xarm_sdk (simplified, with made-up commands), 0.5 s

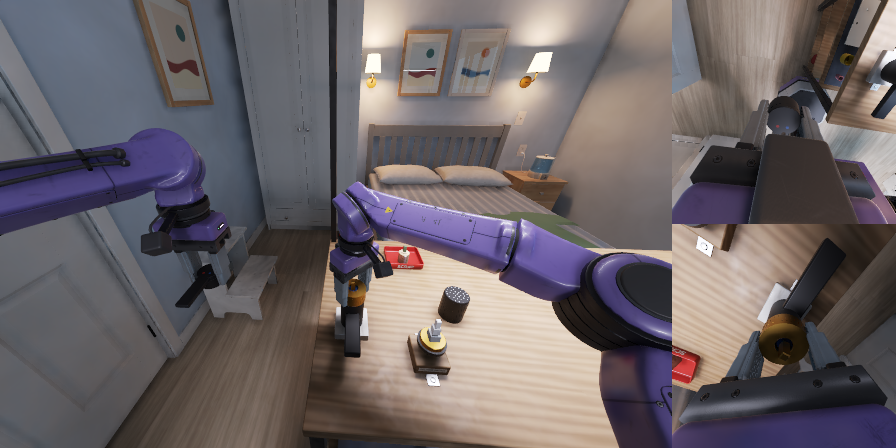R 506 -11 118, 0 0 -100, -67 74 0, 56. L 443 259 211, 0 0 -100, 0 -100 0, 41. Base. Camera 141 6 502, 87 5 -50, 6 -100 0
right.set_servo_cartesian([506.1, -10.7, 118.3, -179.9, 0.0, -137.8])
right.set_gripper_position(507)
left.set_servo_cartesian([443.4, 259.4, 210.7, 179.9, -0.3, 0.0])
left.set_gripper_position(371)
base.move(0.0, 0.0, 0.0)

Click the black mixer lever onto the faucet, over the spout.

right.set_servo_cartesian([506.5, -10.8, 119.0, -179.9, 0.0, -131.2])
right.set_gripper_position(607)
left.set_servo_cartesian([443.6, 259.0, 211.1, 179.9, -0.2, 0.0])
left.set_gripper_position(280)
base.move(-0.2, 0.0, 0.0)
